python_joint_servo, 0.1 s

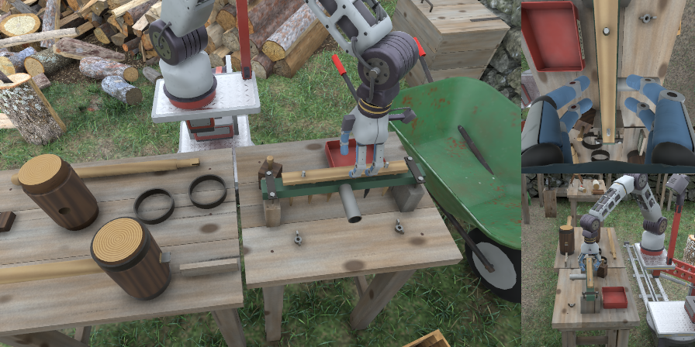R joints -42 34 89 0 57 42, 733 404 179, 0 0 -100, 100 0 0, 49, tips 19 -32 147, 18 33 147, -18 33 147, -18 -33 147. Torso joints 411. Base. Camera 1194 147 739, -63 5 -78, 11 99 -3
arm.servo_j([-0.729, 0.589, 1.556, 0.000, 0.999, 0.726])
arm.gripper.move(0.049)
arm.move_thumb(0.019, -0.032, 0.147)
arm.move_index(0.018, 0.033, 0.147)
arm.move_middle(-0.018, 0.033, 0.147)
arm.move_ring(-0.018, -0.033, 0.147)
torso.move(0.411)
base.move(0.000, 0.000, 0.000)

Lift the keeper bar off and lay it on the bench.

arm.servo_j([-0.729, 0.604, 1.567, 0.000, 0.974, 0.728])
arm.gripper.move(0.045)
arm.move_thumb(0.019, -0.028, 0.147)
arm.move_index(0.018, 0.029, 0.147)
arm.move_middle(-0.018, 0.030, 0.147)
arm.move_ring(-0.018, -0.029, 0.147)
